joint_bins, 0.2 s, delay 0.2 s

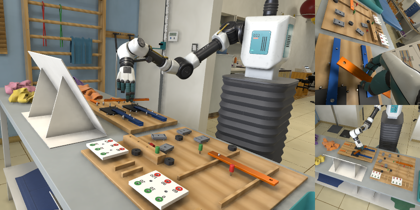R joints 45 25 70 51 -92 -52, 592 -348 92, 0 0 -100, 64 76 0, 19, tips 15 30 124, 23 64 125, 6 64 125, -10 43 56, -22 42 51. Torso joints 332. Base. Camera 1261 386 315, -74 -63 -24, -66 75 7

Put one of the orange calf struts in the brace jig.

126 133 127 119 141 150 11 128 128 128 128 128 128 128 128 128 128 128 128 128 128 128 128 128 128 128
